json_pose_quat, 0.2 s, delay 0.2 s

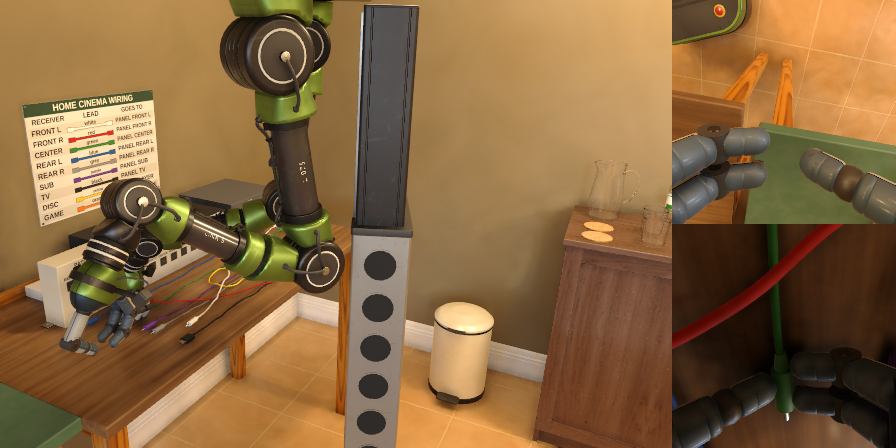R 503 -101 1, -1 14 -99, -93 36 6, 8, tips 0 -13 128, 12 12 130, -12 12 131. L 313 404 243, 12 -6 -99, 30 96 -2, 18, tips 0 18 129, 12 -17 131, -12 -17 131. Base. Camera -89 1141 726, 5 -94 -33, -100 -7 3
{"right": {"position": [0.503, -0.101, 0.001], "rotation": [0.034, -0.560, 0.825, 0.060], "gripper": 0.008, "thumb": [0.000, -0.013, 0.128], "index": [0.012, 0.012, 0.130], "middle": [-0.012, 0.012, 0.131]}, "left": {"position": [0.313, 0.404, 0.243], "rotation": [0.063, 0.149, 0.987, -0.020], "gripper": 0.018, "thumb": [0.000, 0.018, 0.129], "index": [0.012, -0.017, 0.131], "middle": [-0.012, -0.017, 0.131]}, "base": [0.000, 0.000, 0.000]}

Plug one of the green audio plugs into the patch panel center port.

{"right": {"position": [0.502, -0.102, 0.016], "rotation": [0.033, -0.535, 0.842, 0.061], "gripper": 0.000, "thumb": [0.000, 0.003, 0.117], "index": [0.012, -0.001, 0.122], "middle": [-0.012, -0.003, 0.123]}}
